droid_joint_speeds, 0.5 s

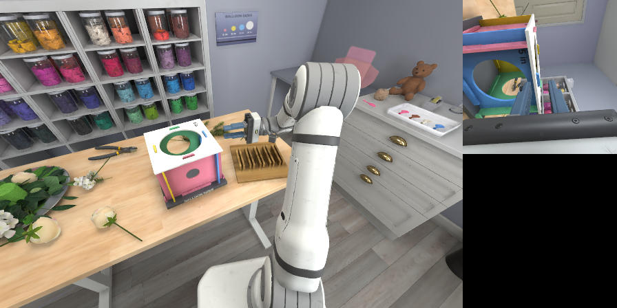R joints 18 29 108 73 105 -49, 525 70 198, -8 100 -1, 0 1 100, 26. Torso joints 466. Camera 5 137 580, 72 -12 -69, -16 -99 0

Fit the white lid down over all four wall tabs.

[0.04, 0.00, -0.03, -0.02, 0.04, 0.03, 0.77, 0.000]
